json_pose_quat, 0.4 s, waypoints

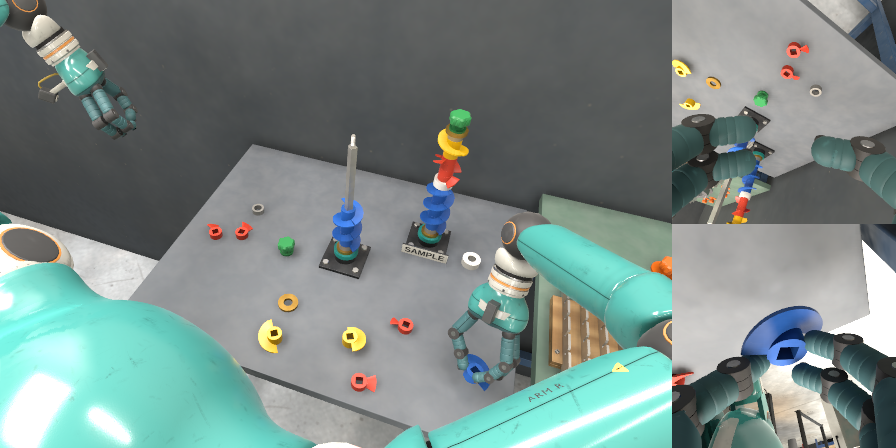R 435 -278 77, -49 -7 -87, -14 -98 15, 17, tips 0 -18 145, 12 21 147, -12 12 144. L 404 419 279, 22 -45 -87, 71 69 -18, 32, tips 0 25 130, 12 -24 131, -12 -24 130. Base. Camera 16 -261 763, 59 36 -72, 55 -84 3
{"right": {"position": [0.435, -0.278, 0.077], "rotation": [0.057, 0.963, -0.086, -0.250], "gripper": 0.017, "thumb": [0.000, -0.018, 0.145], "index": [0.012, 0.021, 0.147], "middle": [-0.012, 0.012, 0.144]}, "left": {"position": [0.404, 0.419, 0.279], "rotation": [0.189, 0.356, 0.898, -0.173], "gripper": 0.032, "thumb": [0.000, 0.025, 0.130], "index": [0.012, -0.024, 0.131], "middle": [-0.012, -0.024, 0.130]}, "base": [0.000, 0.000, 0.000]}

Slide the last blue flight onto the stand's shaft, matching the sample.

{"right": {"position": [0.466, -0.255, 0.141], "rotation": [0.114, 0.958, 0.127, -0.229], "gripper": 0.002, "thumb": [0.000, -0.012, 0.143], "index": [0.012, 0.011, 0.144]}, "left": {"gripper": 0.033}}
